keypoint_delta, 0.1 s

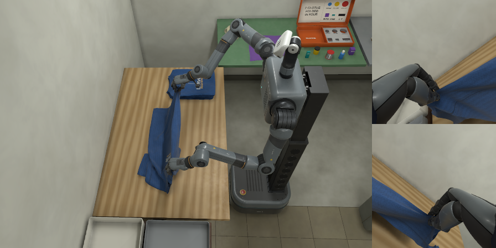R -135 1526 1362, -31 95 0, -95 -31 2, 0, tips 16 36 124, 24 51 125, 6 51 125, -13 48 121. L -151 1521 784, -35 94 1, 94 35 -1, 0, tips 16 -38 125, 24 -54 125, 6 -52 127, -13 -48 121. Base. Camera 1758, -4 81 58, 100 5 0

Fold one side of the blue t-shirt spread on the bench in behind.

R487483500492499500493497500t505531486i499481491m500491495r500500500 L486482500495498500495498500t505468485i499519491m500513493r500500500 B500500500
